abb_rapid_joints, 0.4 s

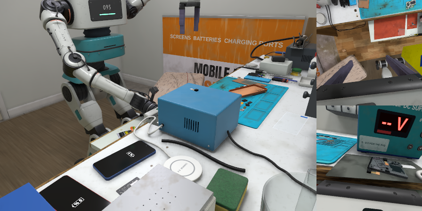R joints 50 16 -82 46 -44 -36 -59, 762 -188 18, 97 -3 -23, -3 -100 0, 6. L joints -38 130 47 99 120 -86 36, 445 307 309, 0 0 -100, 0 -100 0, 128. Torso joints 296. Camera 1118 -774 449, -58 69 -42, 77 63 -3
T_ROB_R: MoveAbsJ [50.3,16.3,-82.2,45.8,-43.9,-36.4,-59.1], vmax, fine, tool0;
T_ROB_R: g_MoveTo 6.0;
T_ROB_L: MoveAbsJ [-38.3,130.1,46.9,99.2,120.1,-86.2,36.0], vmax, fine, tool0;
T_ROB_L: g_MoveTo 128.0;
Set_torso [296.4];

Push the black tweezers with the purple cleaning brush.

T_ROB_R: MoveAbsJ [50.6,14.7,-81.9,43.1,-44.2,-36.6,-58.4], vmax, fine, tool0;
T_ROB_R: g_MoveTo 0.0;
